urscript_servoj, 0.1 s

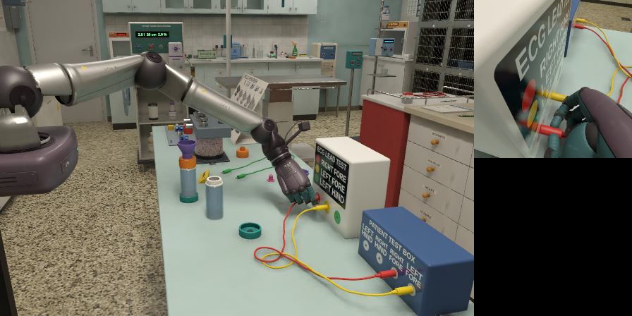R joints -38 86 -54 57 21 38 122, 755 54 32, 51 9 -85, -4 -99 -12, 0, tips 15 35 106, 19 57 109, 7 45 63, -10 43 56, -22 42 51. Torso joints 761. Base. Camera 346 -882 486, 20 93 -31, 98 -21 0
servoj([-0.6617, 1.5097, -0.9404, 1.0032, 0.3704, 0.6636, 2.1260])
rq_move(254)
set_thumb([0.015, 0.035, 0.106])
set_index([0.019, 0.057, 0.109])
set_middle([0.007, 0.045, 0.063])
set_ring([-0.010, 0.043, 0.056])
set_little([-0.022, 0.042, 0.051])
set_torso([0.761])
set_base([0.000, 0.000, 0.0000])

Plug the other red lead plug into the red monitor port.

servoj([-0.6729, 1.5004, -0.9364, 1.0315, 0.3714, 0.6466, 2.1198])
rq_move(255)
set_thumb([0.020, 0.058, 0.091])
set_index([0.024, 0.033, 0.090])
set_middle([0.007, 0.045, 0.062])
set_base([0.000, 0.000, -0.0002])
